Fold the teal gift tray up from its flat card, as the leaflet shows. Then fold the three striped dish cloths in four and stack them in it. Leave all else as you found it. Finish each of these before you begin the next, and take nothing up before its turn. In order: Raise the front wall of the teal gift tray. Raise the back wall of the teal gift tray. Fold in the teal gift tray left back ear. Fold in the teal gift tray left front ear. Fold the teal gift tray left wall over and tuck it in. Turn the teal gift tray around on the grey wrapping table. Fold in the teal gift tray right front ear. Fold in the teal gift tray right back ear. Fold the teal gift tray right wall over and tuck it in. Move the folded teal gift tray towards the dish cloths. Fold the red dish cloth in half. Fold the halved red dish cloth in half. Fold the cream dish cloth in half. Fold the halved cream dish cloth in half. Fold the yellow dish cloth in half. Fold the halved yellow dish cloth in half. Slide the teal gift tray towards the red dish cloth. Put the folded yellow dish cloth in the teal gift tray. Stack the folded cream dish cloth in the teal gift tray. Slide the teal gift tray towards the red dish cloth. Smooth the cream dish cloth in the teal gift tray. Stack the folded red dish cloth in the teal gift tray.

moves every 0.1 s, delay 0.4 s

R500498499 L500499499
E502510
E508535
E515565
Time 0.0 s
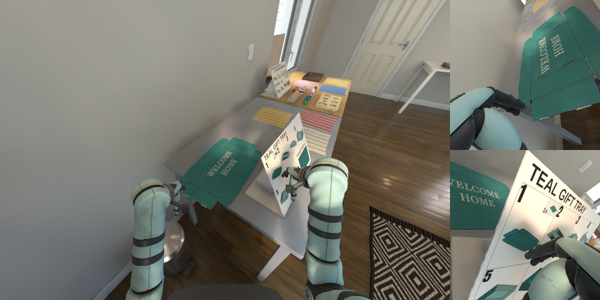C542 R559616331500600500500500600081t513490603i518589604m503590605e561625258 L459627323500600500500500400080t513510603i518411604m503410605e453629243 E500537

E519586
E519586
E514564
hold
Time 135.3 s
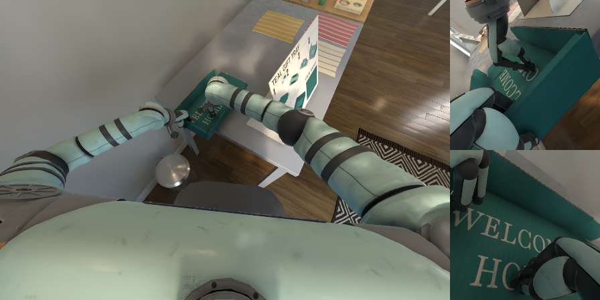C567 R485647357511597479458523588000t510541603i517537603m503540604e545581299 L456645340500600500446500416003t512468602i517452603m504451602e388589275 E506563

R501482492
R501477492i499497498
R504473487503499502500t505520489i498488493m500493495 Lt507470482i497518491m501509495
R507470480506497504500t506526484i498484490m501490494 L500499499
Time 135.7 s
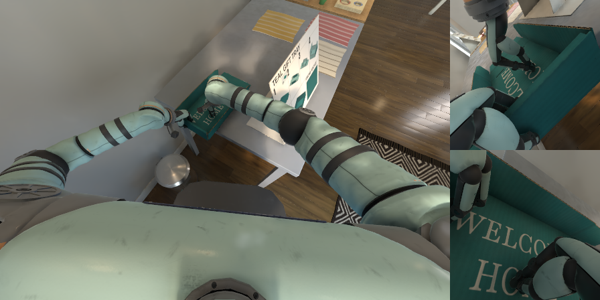C567 R485646355511597479458524588000t511541603i518536603m504540604e546581298 L457645340500600500446500416003t513467602i523452604m503451603e388589274 E506563

R510468476508496505500i498485491
R512468475509496505500t505518490i498490494m502493496
R514478473506496504500t503509496i500496498m502496498
R517490470502497502500t502501501i501501500m502498500
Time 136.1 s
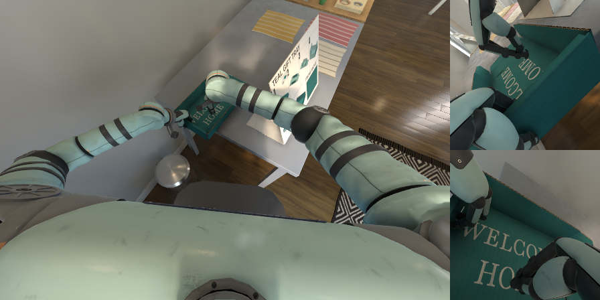C567 R486636351509598483456519588000t511543602i517536603m502540604e554581299 L457645340500600500446500416003t513467602i520451604m504450603e388589274 E506563

R518495469501498501500t501494504i501505501m502500501e527504492
R518496469501498501500t499491504i500506502m501501501
R519497469t499493502i500504501m500500499 Li496519490
R519496469501498501500t498492502i501503501m500501500
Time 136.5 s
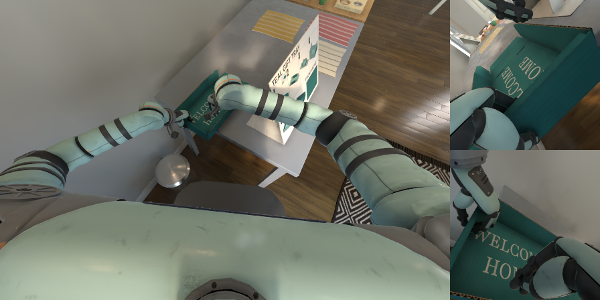C567 R492625338502600495450506586000t512545601i519535603m503541605e573584296 L456645340500600500446500416003t514467602i521451604m505450602e387589274 E506563

R519496469i501503501
R519497469501498500500t498495502i501501501m500499500 Li500517492m500510495
R518497469501498500500t497495501i501501501
R518496470501498501500t497494501i502501501
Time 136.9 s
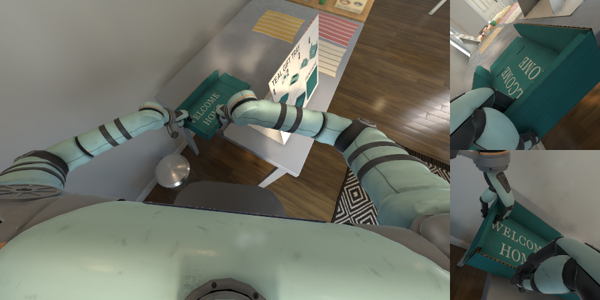C567 R499623327501600497448503586000t512544603i519540604m503542605e582586293 L456645340500600500446500416003t513466602i518451604m505450603e387589274 E506563

R513497480t497491502i502503501m500501500
R505499492t497493501i501502501m499500500
Rt496494501i501502501
Rt496495501
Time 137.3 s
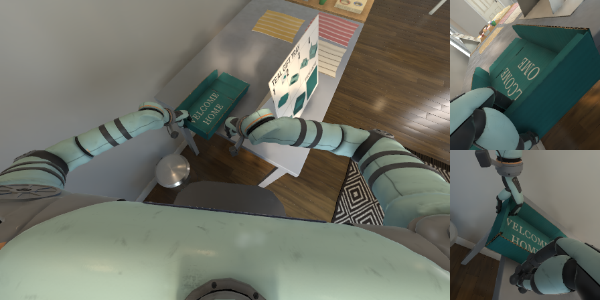C567 R508622312499600500445500584000t512544602i520540604m503541606e595588285 L456645340500600500446500416003t513466602i517451604m505450602e387589274 E506563

R500499499i501501500m501500500
Rt497496501m501500500
hold
hold
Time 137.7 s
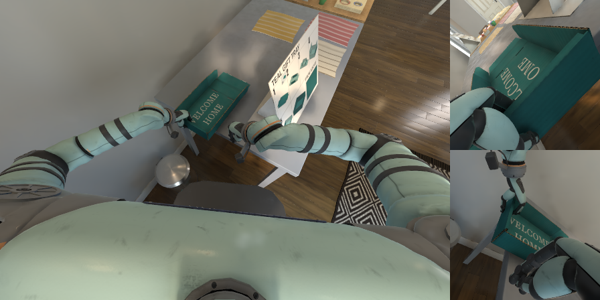C567 R509622310500600499445500584000t512543602i521540605m502541605e596588284 L456645340500600500446500416003t513466602i517451604m505450602e387589274 E506563

Lt507471483m499511494
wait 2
L504499504
L507499510
L508498511
L508498511
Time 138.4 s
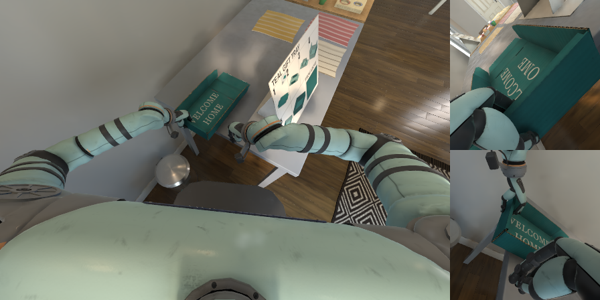C567 R509622310500600499445500584000t512543602i521540604m503541605e596588284 L456645340500600500446500416003t514466602i517451604m504450602e387589274 E506563

L508499511
R500499498 L509498511t504472483i499519491
L508498511
L509498512
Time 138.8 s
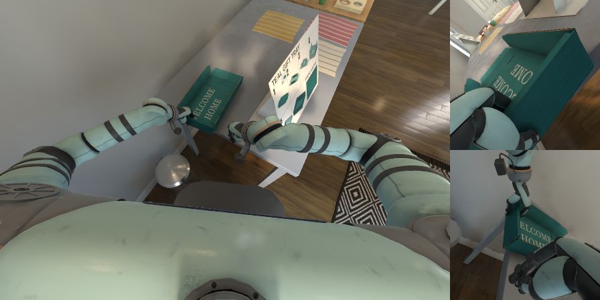C567 R509622310500600499445500584000t512543602i521540604m503541605e596588284 L459645344500600500446500416003t515466602i517450604m504451602e390590277 E506563

Rm499500500 L509498511
L508498511
L508498511
L508498510
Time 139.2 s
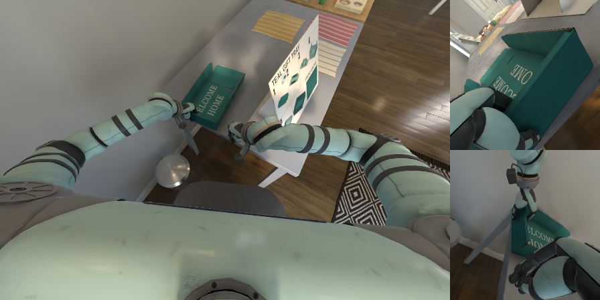C567 R509622310500600499445500584000t512543602i521540604m503541605e596588284 L463645350500600500446500416003t516466602i520450604m504452602e394591282 E506563

L505499506
hold
Rm501500500 Lt502472483m500510494
hold
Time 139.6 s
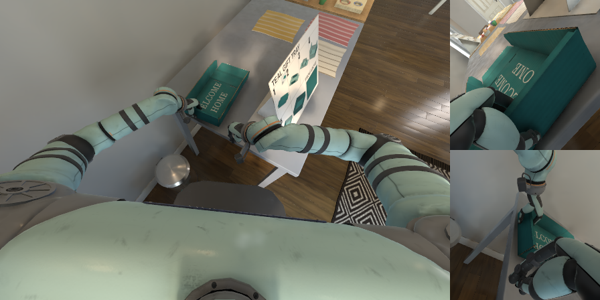C567 R509622310500600499445500584000t512543602i521540604m502540605e595588284 L467645356500600500446500416003t516466602i520450604m504452602e399592287 E506563

hold
L500500499
L500502499
L500505499
L500506499
L500506499
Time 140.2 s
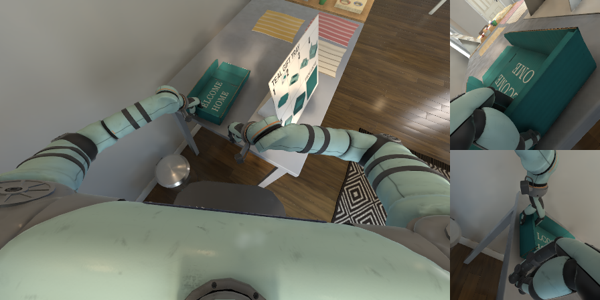C567 R509622310500600499445500584000t512543602i522540604m503541605e595588284 L467645356500600500446500416003t515466602i520450604m503452602e400592287 E506563

L500507499
hold
L500508499t503470481i496519490m500505499
Rt497496501
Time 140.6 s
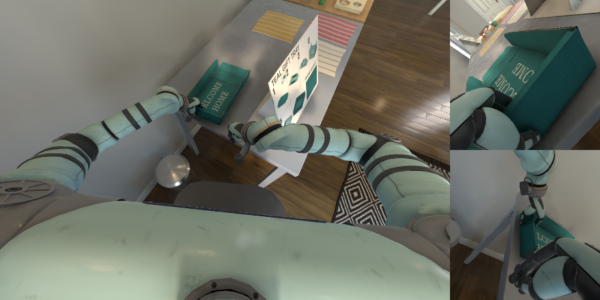C567 R509622310500600499445500584000t512543602i522540604m503541605e595588285 L467646357501600500446501416003t515467602i520451604m503452601e400592288 E506563

hold
hold
hold
hold
hold
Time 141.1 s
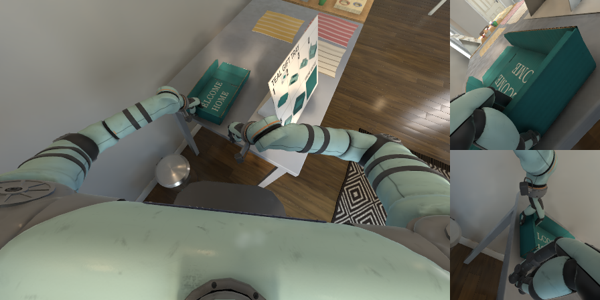C567 R509622310500600499445500584000t512543602i522540604m503541605e595588285 L467646357501600501446501416003t515466602i520451604m503451602e400592289 E506563

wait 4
Rm500501500e498508494
Re492525482
Re486537472
Re481539468
Re476537466
Re473533467
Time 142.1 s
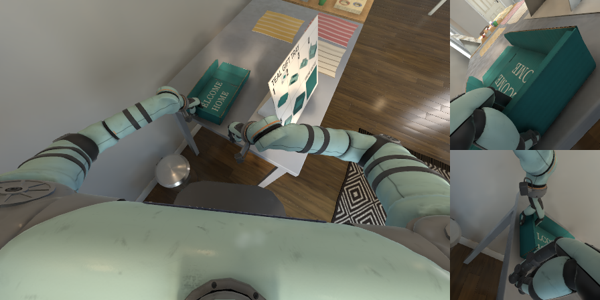C567 R509622310500600499445500584000t512542602i522540604m503541605e595590284 L467646357501600501446501416003t515466602i520450604m503451602e400592288 E506563

Re481520478
hold
hold
R493500515500499500500
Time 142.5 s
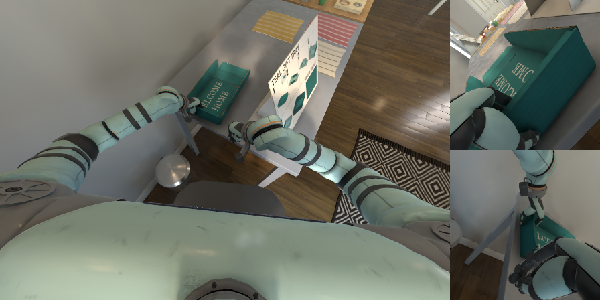C567 R509622310499600499445501583000t512543602i522540604m503541605e587606271 L467646357501600501446501416003t515466602i520450604m503451602e400592288 E506563

R484501530500498500500
R481501535500497500500
R481501535501497500500
R481500535501497500500
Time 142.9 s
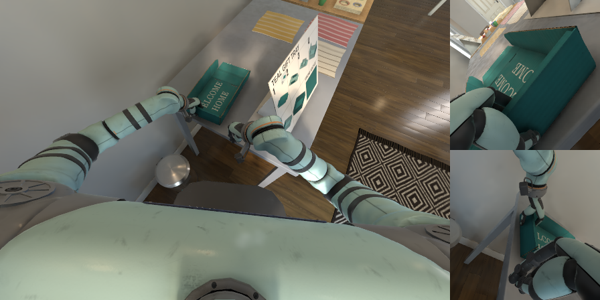C567 R508622311500600499445500583000t512543602i522540604m503541605e581610267 L467646357501600501446501416003t515466602i520450604m503451602e400592289 E506563

R481500535501497500500
R481501535501497501500
R481501534501497501500e489476528
R481500534501497500500t497496501e493468533
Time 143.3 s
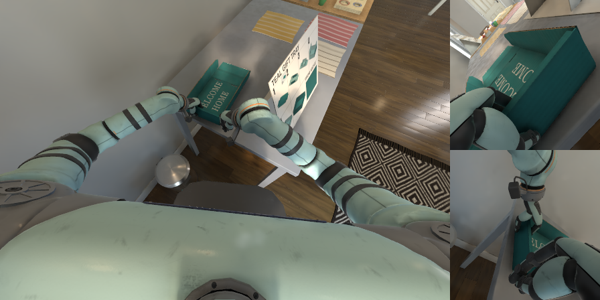C567 R500623326500600499441501581000t512543602i522540604m503541605e574605278 L467646357501600501446501416003t515466602i520450604m503451602e401592288 E506563

R484501533501498500500e488472526
R490504521e490487512
R496507507
R499509501
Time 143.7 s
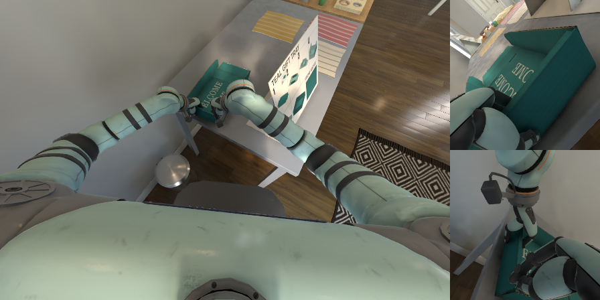C567 R491624341501600500438501578000t512543602i522540604m503541605e568595290 L467646357501600501446501416003t515466602i520450604m503451602e401592288 E506563

R500509501
hold
hold
hold
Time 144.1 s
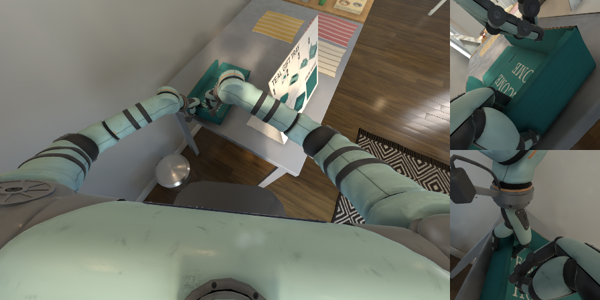C567 R487626348501600500437501577000t512543602i522540604m503541605e565592293 L467646357501600501446501416003t515466602i520450604m503451602e401592288 E506563

R501500500
hold
Ri499500500
R501500502
R502501503
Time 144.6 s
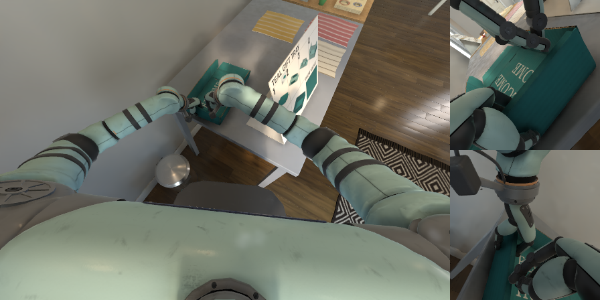C567 R487629349501600500437500577000t512543602i522540604m503541605e564593292 L467646357501600501446501416003t515466602i520450604m503451602e401592288 E506563

R502501503
R502500503i501500500
Rt497496501
hold
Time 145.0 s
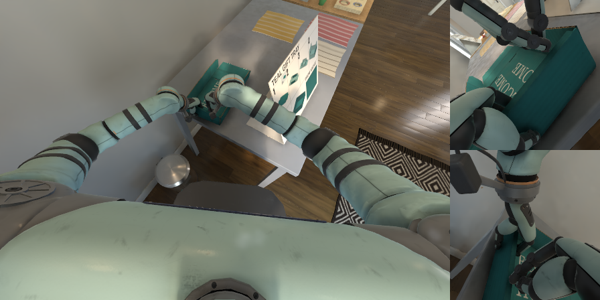C567 R487629349501600500437500577000t512542602i521540604m503541605e564593292 L467646357501600501446501416003t515466602i520450604m503451602e401592288 E506563

R501500500
hold
R501501500
R501503500
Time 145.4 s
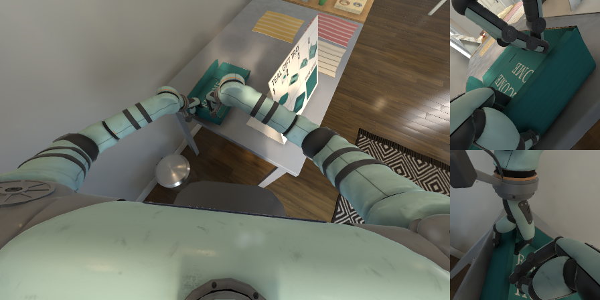C567 R488630350500600500437500577000t512542601i522540604m503541605e564593293 L467646357501600501446501416003t515466602i520450604m503451602e401592288 E506563

R500504500
R500503500
R501503500
R501504500
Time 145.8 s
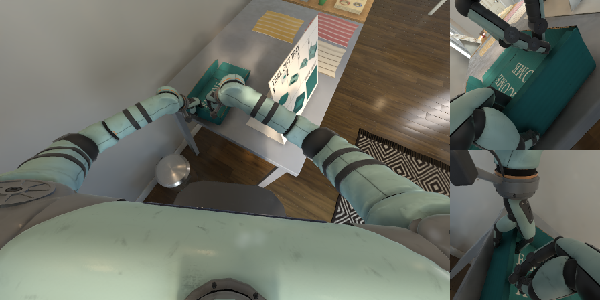C567 R488630350501600500437500577000t512542601i522540604m503541605e564593292 L467646357501600501446501416003t515466602i520450604m503451602e401592288 E506563

R501506500
hold
R502506500
hold
R502507500
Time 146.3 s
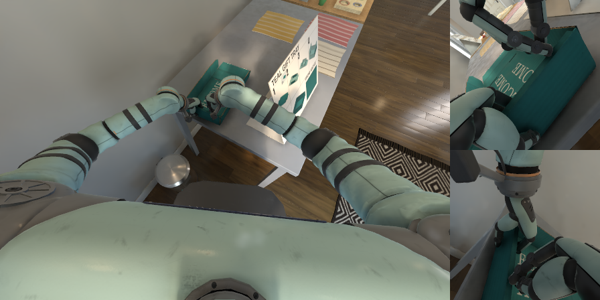C567 R488631350500600500437500577000t512542601i521539603m503541605e564593292 L467646357501600501446501416003t515466602i520450604m503451602e401592289 E506563

Rt496496501
R503507500i501503502
hold
Ri502503502m499501501
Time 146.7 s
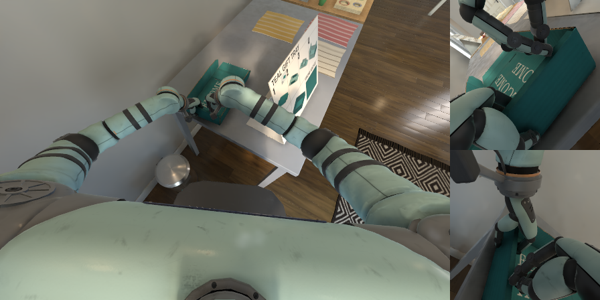C567 R487631350500600501437499577000t512542602i521538603m503541605e564593292 L467646357501600501446501416003t515466602i520450604m503451602e401592289 E506563

Rt496497500
Rt496496500
R502508500i502504501
hold
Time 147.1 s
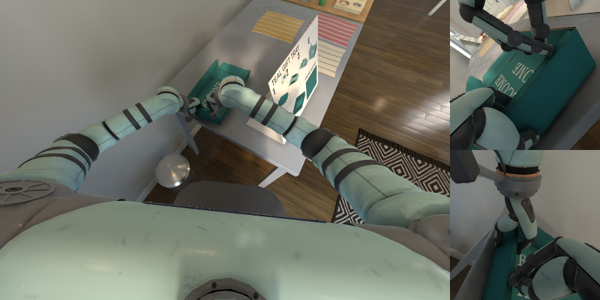C567 R487631350500600501437499577000t512541602i520538604m503541605e564593292 L467646358501600501446501416003t515466602i520450604m503451603e401592289 E506563

R502497500t496497501
R504492497
R504487495i502503501 L500507499
R504483494
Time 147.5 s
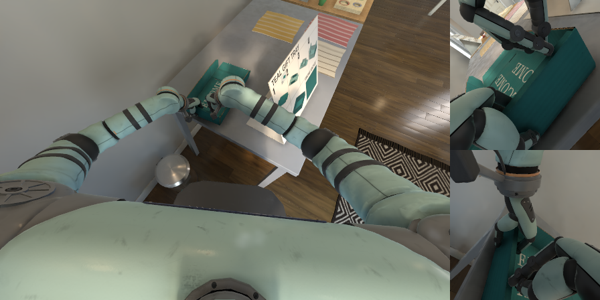C567 R487631350500600501437499577000t511540601i520537604m502540605e564593292 L467646358501600501446501416003t515466602i520450604m503451603e401592289 E506563

R508485489
R514492479499501500500
R518497471499502500500
R520499469500503500500
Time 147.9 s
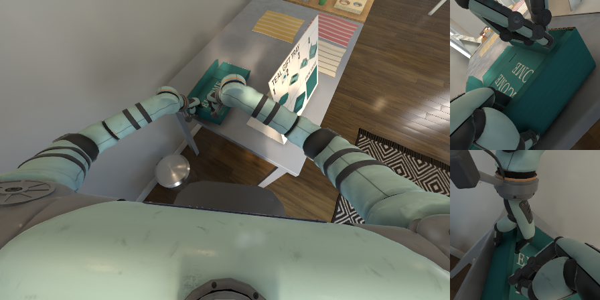C567 R489628348500600500437500577000t511540601i521539604m502540605e566593292 L467646357501600501446501416003t515466602i520450604m503451603e400592288 E506563

R520500470499503500500
R519500470499503500500
R519500470499503499500i500502500
R520500470499502499500
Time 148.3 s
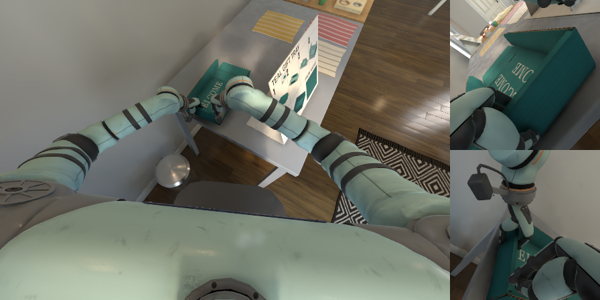C567 R495624338500600501438500579000t511541601i522539605m502540605e575597287 L467646357501600501446501416003t515466602i520450604m503451603e400592288 E506563

R520500469499502500500
R519500469499503500500
R520501471499503499500
R522503475499503499500
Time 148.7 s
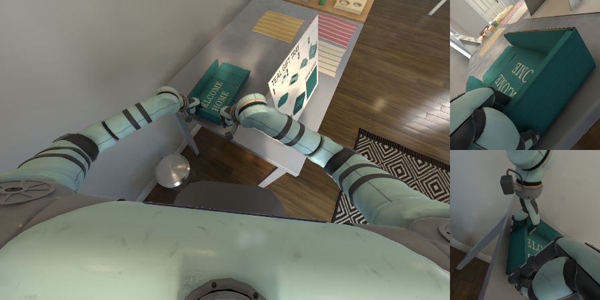C567 R503624325500600500442500581000t511541601i521539604m502540605e584602278 L467646357501600501446501416003t515466602i520450604m503451603e400592288 E506563

R523505477499503500500
R524505478499504500500
R523504478499504499500
R523504478500503499500t496497500
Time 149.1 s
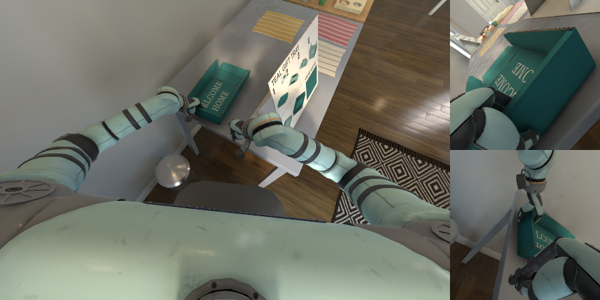C567 R511625313500600500445500583000t511541601i521539604m502540605e590604271 L467646357501600501446501416003t515466602i520450604m503451603e400592288 E506563

R522504479500503500500
R519503481499503500500
R514502484500502500500e484526443
R512502489500502500500e439550411
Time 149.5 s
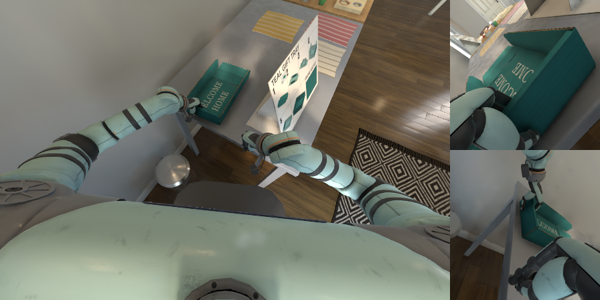C567 R521627303500600500450500586000t511541601i521539604m502540605e600605260 L467646357501600501446501416003t515466602i520450604m503451603e400592288 E506563

R509502494499502499500e444534435
R504502498e475510477
Ri502502501e494502496
R501500502500501499500
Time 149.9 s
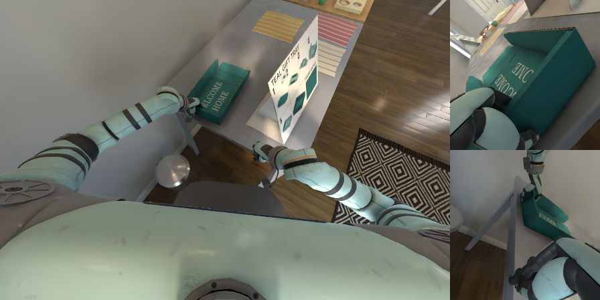C567 R529628294499600500453500588000t511540601i521539604m502540605e602609242 L467646357501600501446501416003t515466602i520450604m503451603e400592288 E506563

hold
Re494502496 L500499500500500500500
Ri500501500 L500500500
L500502500499500501500
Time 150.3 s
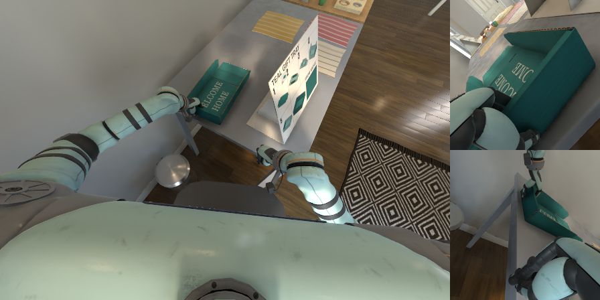C567 R532629293500600499454501589000t511540601i521539604m502540605e589617226 L467646357501600501446501416003t515466602i520450604m503451603e400592288 E506563

L502502495499496501500
Ri500501500 L506502489500491501500
L508502485500487501500
L509502485500485500500t504472483m501508496
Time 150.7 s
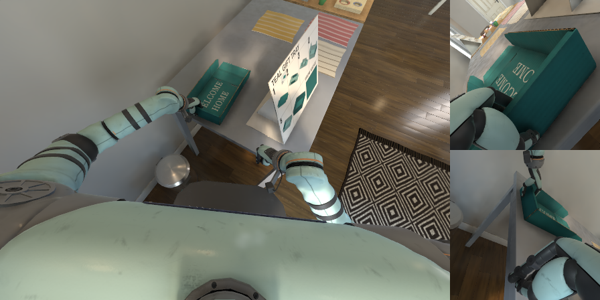C567 R532629293501600499455501589000t511540601i522540605m502540605e587618225 L467646357501600501446501416003t515466602i520450604m503450603e400592288 E506563

L510502487499485500500
L510502488499486500500
L510502488500486500500
L510501489500485501500
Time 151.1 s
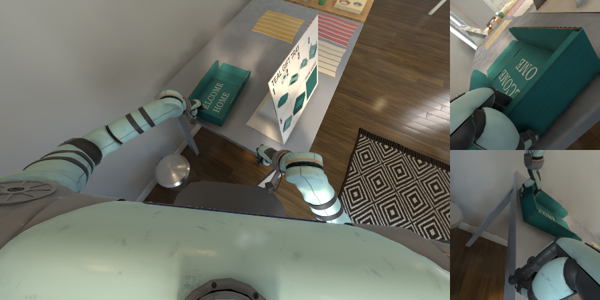C567 R531629293501600499455501589000t511540601i521539604m502540605e587618225 L469646353500600501459501409003t514465601i520450604m503449603e403598284 E506563

L510501490500485501500i496518491m501511495
Rm500501500 L511501491500485500500
L512501492499485500500
L512501493499485500500
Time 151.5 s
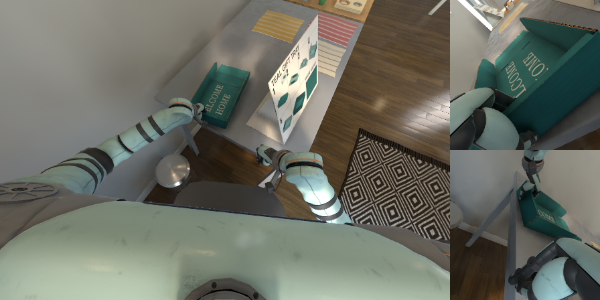C567 R531629293501600499455501589000t511540601i521539604m502540605e587618225 L474646348500600501480501402003t512465601i520451604m503448603e410605281 E506563

Rm500501501 L512501493500485500500t508471482i494516492m499513494
L511501494500486501500e525510496
L511501496500486501500e525508497
L511501497500485500500e528507495
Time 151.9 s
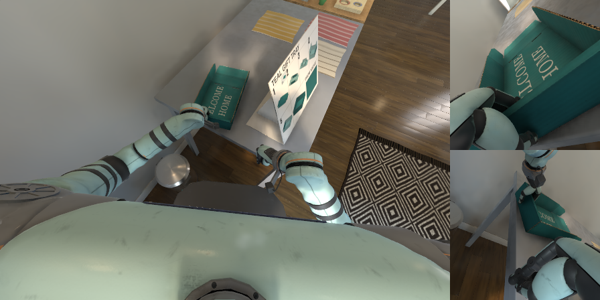C567 R531629293501600499455501589000t511540601i521539604m502540605e587618225 L478646345500600500502500400003t512465602i523453603m505447604e420611277 E506563

L510501498500485500500t512471482e529506495
L510501498499485500500e529504496
L510501499499485500500
L510501501500485500500
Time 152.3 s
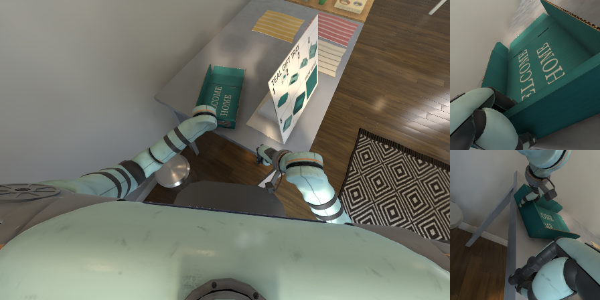C567 R531629293501600499455501589000t511540601i521539604m502540605e586618225 L483646344500600500521501402004t509465601i517452603m504446604e428614276 E506563

L510501502500485500500
L509501502500485500500t513471481
L509501503500485500500e524495504
L508501504500485500500e520493509
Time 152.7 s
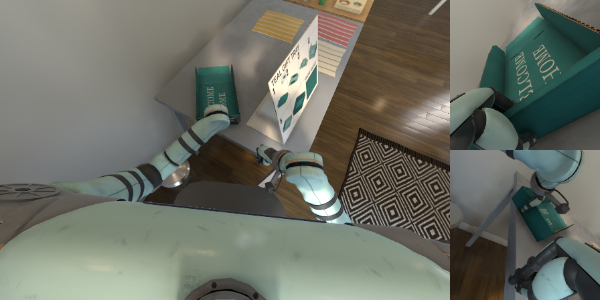C567 R531629293501600499455501589000t511540601i521539604m502540605e587618225 L487646343500600500542500409004t510465601i516451603m504447604e441616274 E506563

L506501503500489500500e514494508
L502501501500495500500
L500501500500498500500
hold
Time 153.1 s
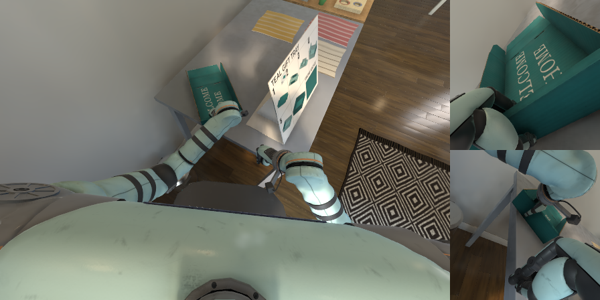C567 R531629293501600499455501589000t511540601i521539604m502540605e586618225 L491646345500600500561500421004t510465601i516451603m504447603e452615275 E506563

Lt513470481
hold
hold
hold
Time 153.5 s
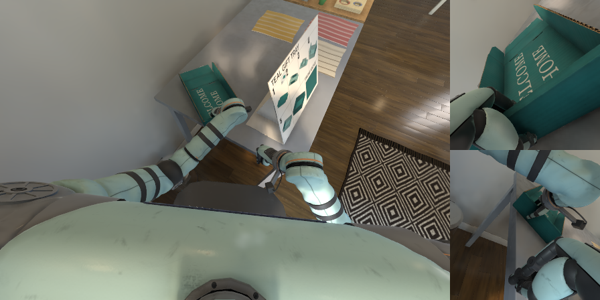C567 R531629293501600499455501589000t511540601i521539604m502540605e586618225 L493646345500600500568500427004t511466602i516451603m504447603e456613276 E506563

L499500500e497499503
L499499500t514470480e496499504
L499498499e497499504
L501497499500498500500e500498504
L504497499500497500500e504497504
L505498499500496500500e507496504
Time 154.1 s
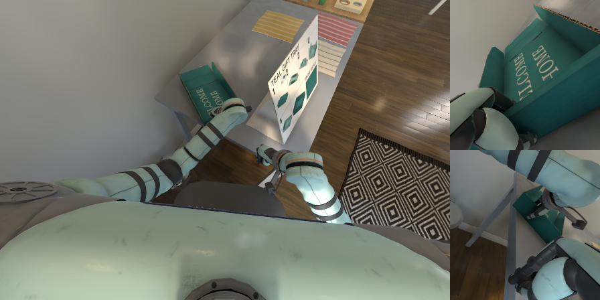C567 R531629293501600499455501589000t511540601i521539604m502540605e586618225 L493646346500600500568500427004t511466602i516451603m504447603e455613277 E506563

L506499499500496500500t505471482i501524489m500508497e507496505
L506499499499496499500t498475485i501526488e507496505
L506498500500496499500t491477486i502523489m500501501e507496505
L504498500500497500500i501523488m500501501e505496504
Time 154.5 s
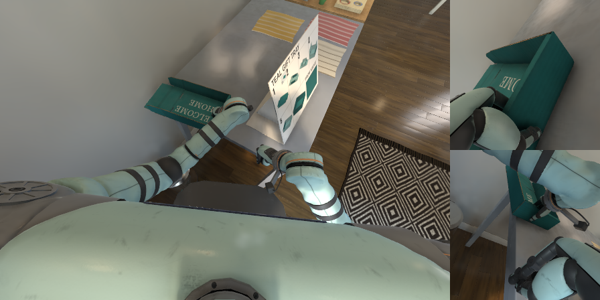C567 R531629292501600499455501589000t511540601i521539605m502540605e586618224 L494645345500600500570500429000t522463601i515448604m504454601e455612278 E506563

Ri500501500
L500499499
hold
Lt491476485i501524488
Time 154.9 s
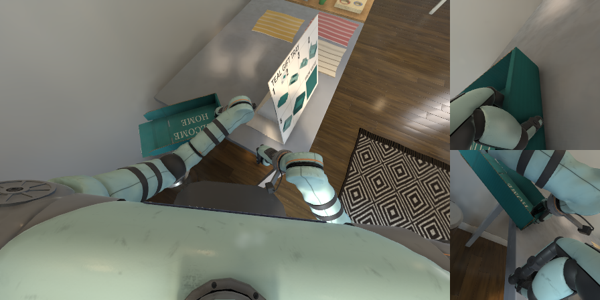C567 R531629292501600499455501589000t511540601i521539605m502540605e586618224 L497645345500600500575500434000t529458599i516450604m504460599e458610280 E506563

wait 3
Ri501502500
L498499500
L497499500
Rt495497500
hold
